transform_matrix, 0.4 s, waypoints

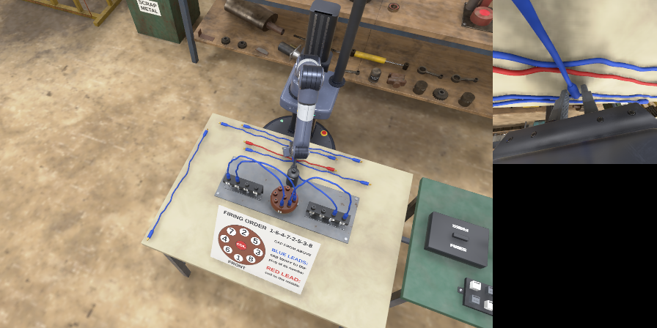R 397 43 17, -47 -28 -83, 52 -85 -1, 26. Base. Camera 1329 211 1529, -45 -20 -87, -37 93 -3
matrix: 0.710 0.520 -0.475 0.397 0.437 -0.854 -0.283 0.043 -0.553 -0.006 -0.833 0.017; gripper: 0.026
base: 0.000 0.000 0.000

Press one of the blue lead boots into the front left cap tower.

matrix: 0.711 0.520 -0.474 0.396 0.437 -0.854 -0.282 0.043 -0.551 -0.007 -0.834 0.017; gripper: 0.000
